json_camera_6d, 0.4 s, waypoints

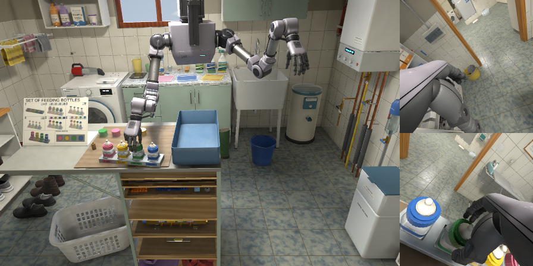R -339 70 1488, 1 88 48, -21 47 -86, 66, tips 15 6 124, 24 87 125, 5 87 125, -11 40 66, -27 38 59. L 464 -320 1391, 3 88 47, -16 -46 87, 96, tips 15 12 123, 26 -105 124, 5 -106 125, -16 -106 122, -40 -102 103. Base. Camera 851, -3 -88 -47
{"right": {"position": [-0.339, 0.070, 1.488], "rotation": [0.977, 0.090, -0.196, -0.215, 0.468, -0.857], "gripper": 0.066, "thumb": [0.015, 0.006, 0.124], "index": [0.024, 0.087, 0.125], "middle": [0.005, 0.087, 0.125], "ring": [-0.011, 0.040, 0.066], "little": [-0.027, 0.038, 0.059]}, "left": {"position": [0.464, -0.320, 1.391], "rotation": [-0.986, 0.101, -0.129, -0.162, -0.457, 0.875], "gripper": 0.096, "thumb": [0.015, 0.012, 0.123], "index": [0.026, -0.105, 0.124], "middle": [0.005, -0.106, 0.125], "ring": [-0.016, -0.106, 0.122], "little": [-0.040, -0.102, 0.103]}, "base": [0.000, 0.000, 0.000]}

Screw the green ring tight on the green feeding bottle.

{"right": {"position": [-0.339, 0.069, 1.488], "rotation": [0.814, -0.293, 0.502, 0.580, 0.372, -0.724], "gripper": 0.059, "thumb": [0.015, 0.011, 0.124], "index": [0.024, 0.082, 0.125], "middle": [0.005, 0.082, 0.125], "ring": [-0.011, 0.040, 0.066], "little": [-0.027, 0.038, 0.059]}, "left": {"position": [0.464, -0.320, 1.391], "rotation": [-0.986, 0.102, -0.130, -0.162, -0.455, 0.875], "gripper": 0.096, "thumb": [0.015, 0.012, 0.123], "index": [0.026, -0.105, 0.124], "middle": [0.005, -0.106, 0.125], "ring": [-0.016, -0.106, 0.122], "little": [-0.040, -0.102, 0.103]}, "base": [0.000, 0.000, 0.000]}
